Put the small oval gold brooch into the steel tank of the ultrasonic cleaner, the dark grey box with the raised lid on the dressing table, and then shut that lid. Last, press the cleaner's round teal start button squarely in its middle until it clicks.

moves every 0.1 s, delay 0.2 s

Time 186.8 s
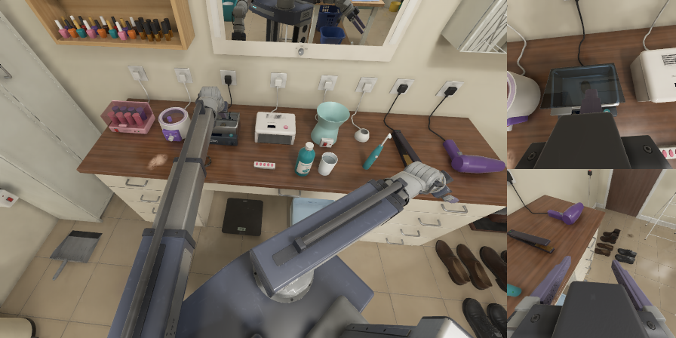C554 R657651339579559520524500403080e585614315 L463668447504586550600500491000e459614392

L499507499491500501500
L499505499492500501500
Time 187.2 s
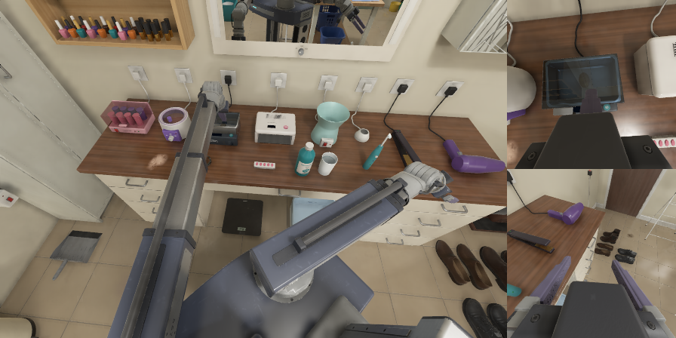C554 R657651339579559520524500403080e585614315 L463672446503593538600500491000e459614398

L499502500495500500500
L499501500496500500500
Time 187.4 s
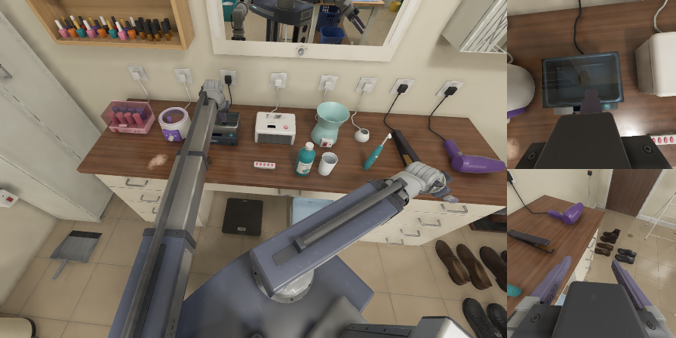C554 R657651339579559520524500403080e585614315 L463673446503594533600500491000e460614401

L499501500497500500500
L500500499497500500500
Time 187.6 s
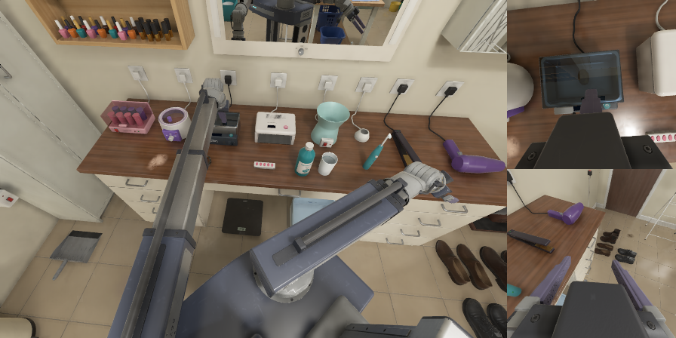C554 R657651339579559520524500403080e585614315 L463673446503595531600500491000e460614402

L499500499497500500500
L499500500
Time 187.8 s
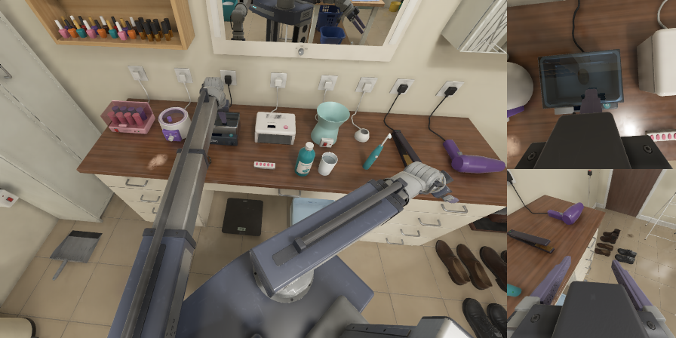C554 R657651339579559520524500403080e585614315 L463674446503596529600500491000e460614404

L499500500498500500500
L499500500498500500500
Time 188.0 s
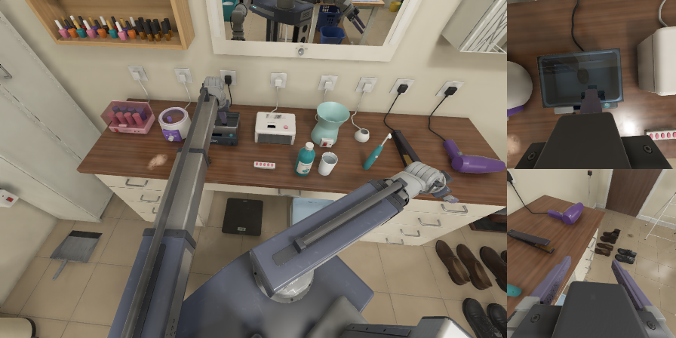C554 R657651339579559520524500403080e585614315 L463674446503596527600500491000e460614405

hold
hold
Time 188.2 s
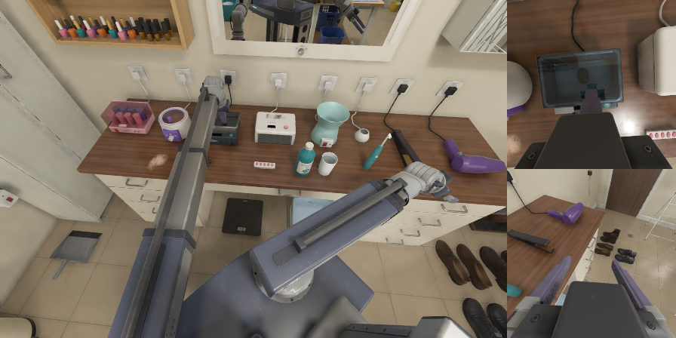C554 R657651339579559520524500403080e585614315 L463674446503597526600499491000e460614405

L501497496504500500500
L504495491507500500500
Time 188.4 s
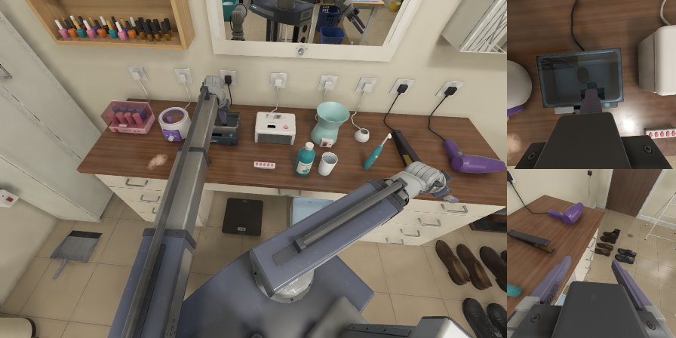C554 R657651339579559520524500403080e585614315 L463674446503597525600499491000e460614406

L509494482506500500500
L513496476
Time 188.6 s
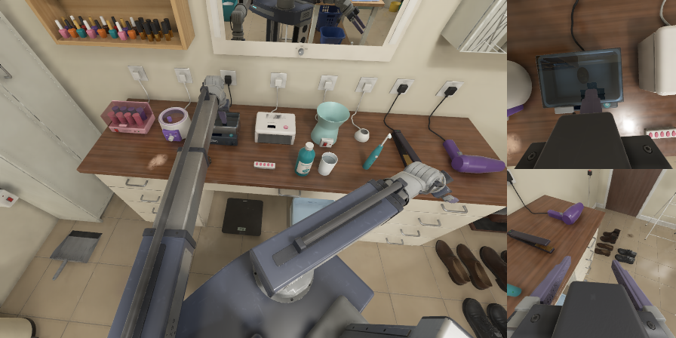C554 R657651339579559520524500403080e585614315 L463674446503596526600500491000e460614404

L514501476497500500500
L512504480491500501500
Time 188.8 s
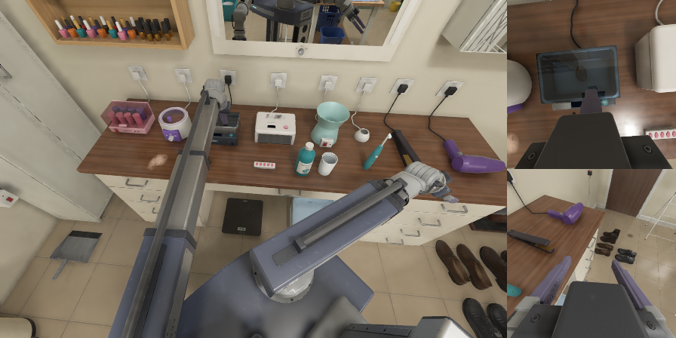C554 R657651339579559520524500403080e585613315 L466673442503595531600500491000e463613396

L507506489486500501500
L504506495484500501500
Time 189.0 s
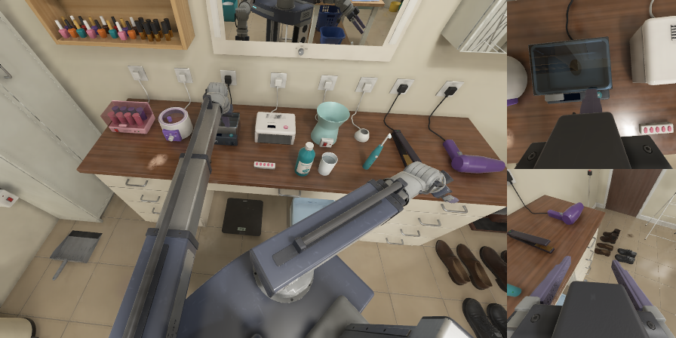C554 R657651340579559520524500403080e585614315 L468674437502596529600500491000e465614394

L501504500484500501500
L501502501486500501500
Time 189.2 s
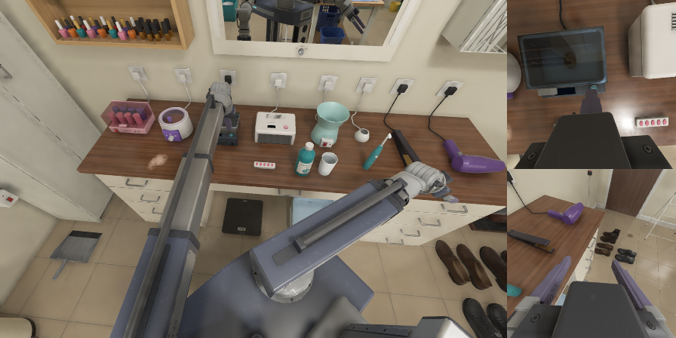C554 R657651340579559520524500403080e585614315 L470675435501598519600500491000e467614400

L501500501490500501500
L501499500493500501500
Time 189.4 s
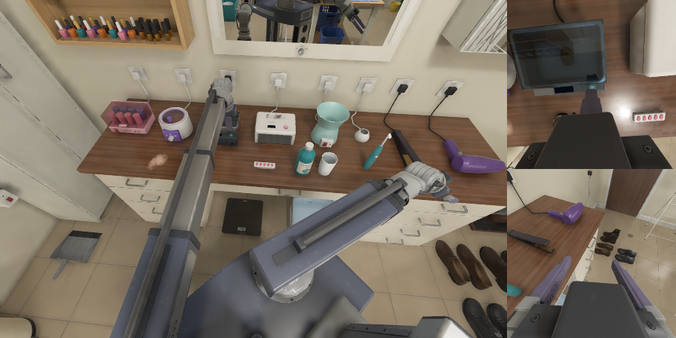C554 R657651339579559520524500403080e585614315 L470676435501600508600500491000e468614406

hold
hold
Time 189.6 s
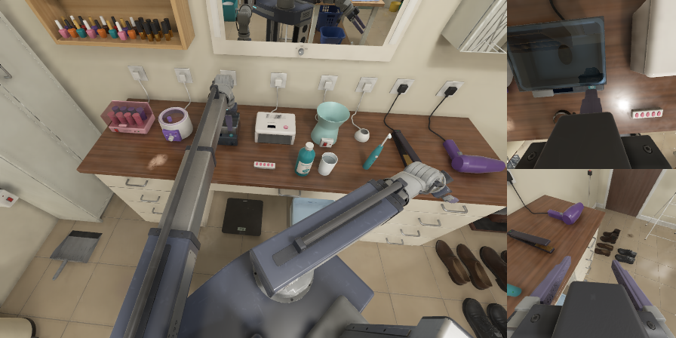C554 R657651339579559520524500403080e585614315 L471676435500600502600500491000e468614410

hold
hold
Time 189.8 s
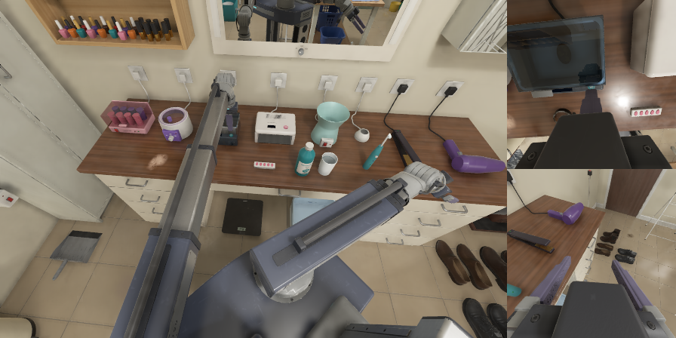C554 R657651339579559520524500403080e585614315 L471676435499600500600501491000e469614410

L499499500
R499499499 L499500500
R499500499 L499501500
R499501500 L499502500
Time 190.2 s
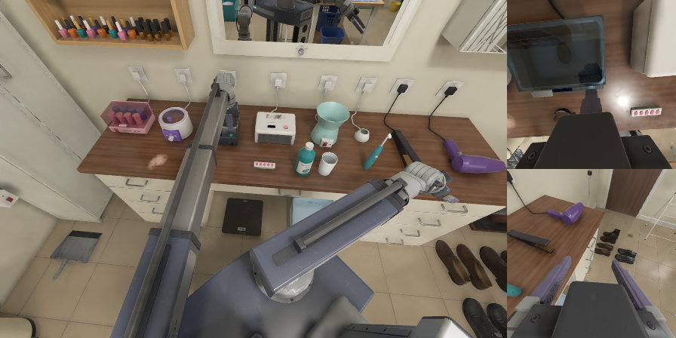C554 R657651339579559520524500403080e585614315 L471676435499600500600501491000e469614410

R499501500 L499502500
R499502500 L499502500
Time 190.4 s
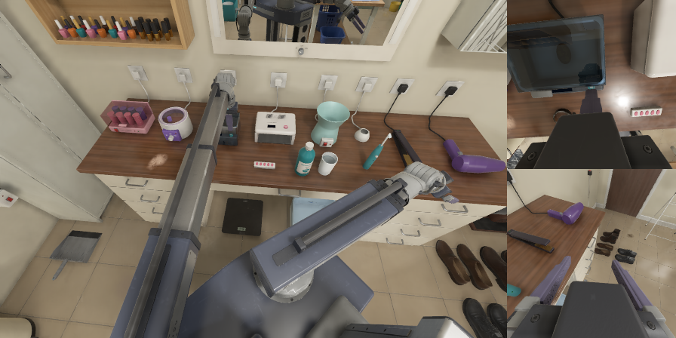C554 R657650339579559520524500403080e585614315 L471676435499600500600501491000e468614410

R499502499 L499503499
R499503499 L499504499
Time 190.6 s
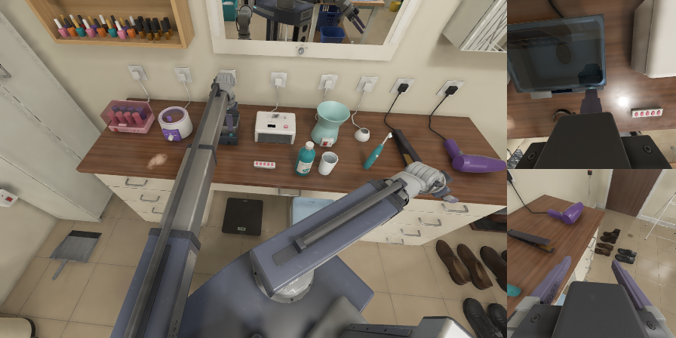C554 R657650339579559520524500403080e585613315 L471676435499600500600501491000e468613410

R499503500 L499504499
R499503500 L499504500
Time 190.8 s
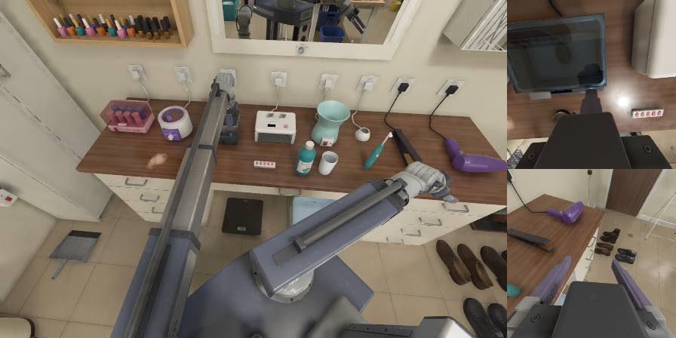C554 R657651339579559520524500403080e585613315 L471676435499600500600501491000e468613410

R499504500 L499504500
R499504499 L499504500
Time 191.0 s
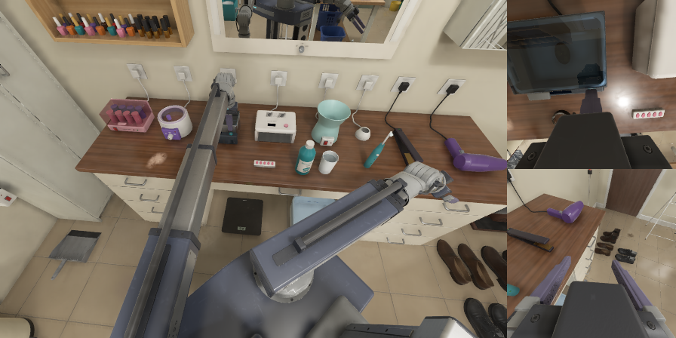C554 R657650339579559520524500403080e585613315 L471676435499600500600501491000e468613410

R500504499 L499504500
R500504500 L499504500
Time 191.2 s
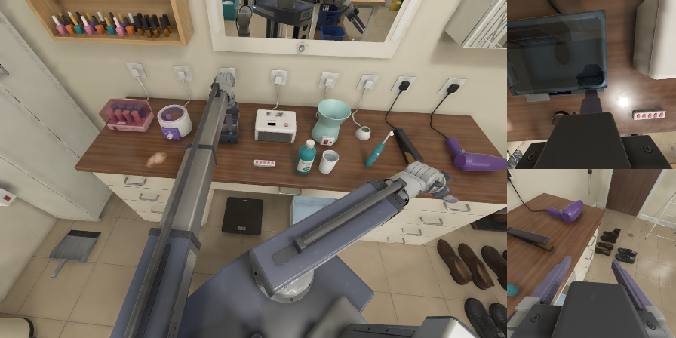C554 R657651339579559520524500403080e585613315 L471676435499600500600501491000e468613410

R499504500 L500504499
R499503500 L500504499
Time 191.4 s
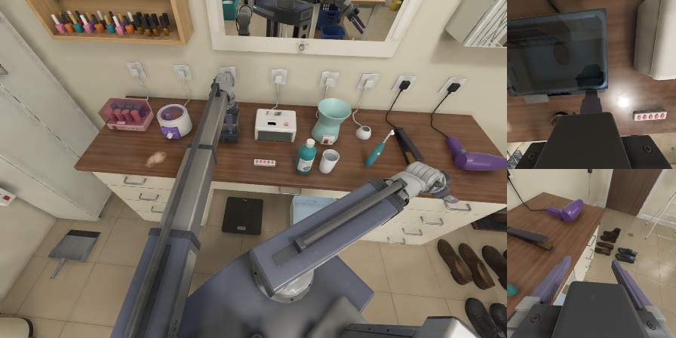C554 R657651339579559520524500403080e585613315 L471676435499600500600501491000e468613410

R499503499 L500504500
R499503500 L499503500
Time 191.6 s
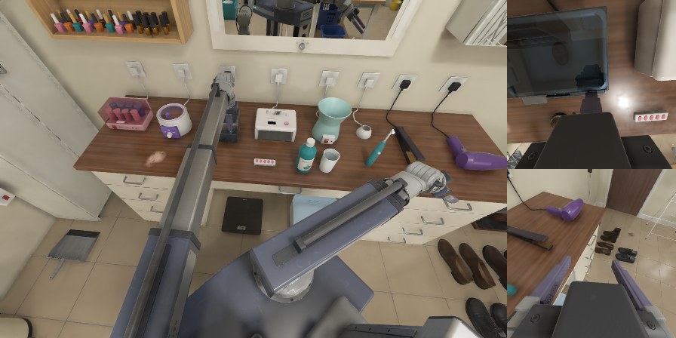C554 R657651339579559520524500403080e585614315 L471676435499600500600501491000e469614410

R499502500 L499503500
R499502500 L499502499
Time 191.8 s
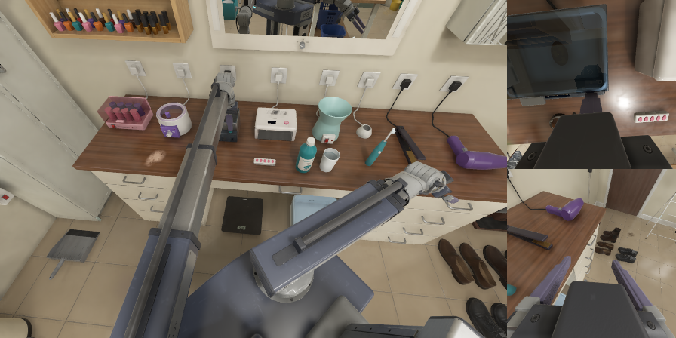C554 R657651339579559520524500403080e585614315 L471676435499600500600501491000e469614410

R499501499 L499502499
R499501499 L499501500
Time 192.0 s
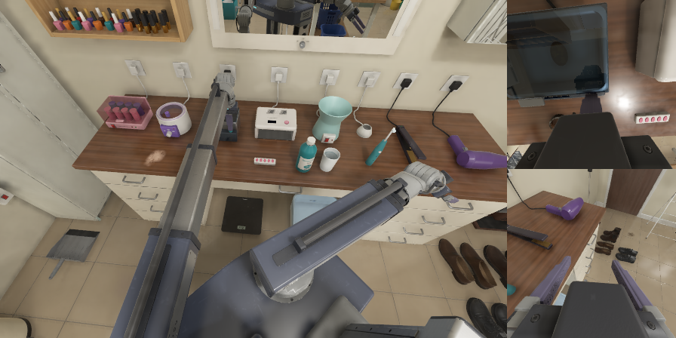C554 R657651339579559520524500403080e585613315 L471676435499600500600501491000e468613410

L499500500
L499500500
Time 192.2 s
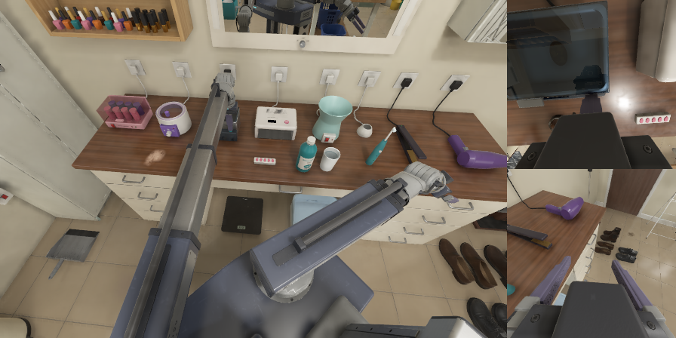C554 R657651339579559520524500403080e585614315 L471676435499600500600501491000e468614410

hold
hold
hold
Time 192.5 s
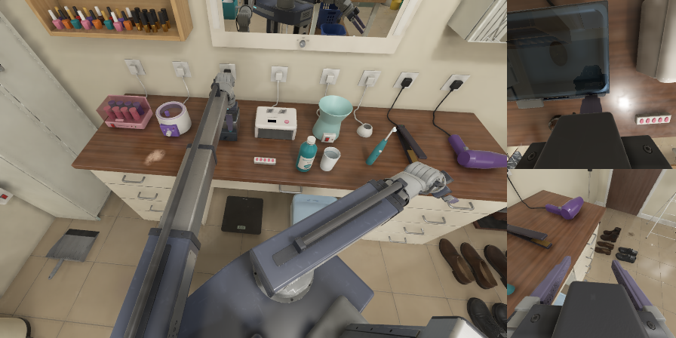C554 R657651339579559520524500403080e585614315 L471676435500600500600500491000e468614410

hold
R499499500
L499500500
R499500500
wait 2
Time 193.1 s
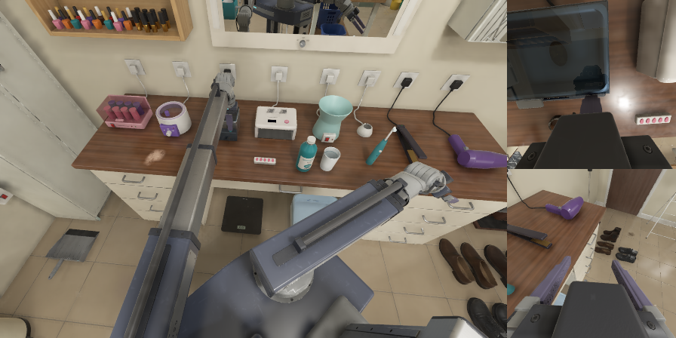C554 R657651339579559520524500403080e585614315 L471676435500600500600500491000e468614410

hold
R499496500 L499497500
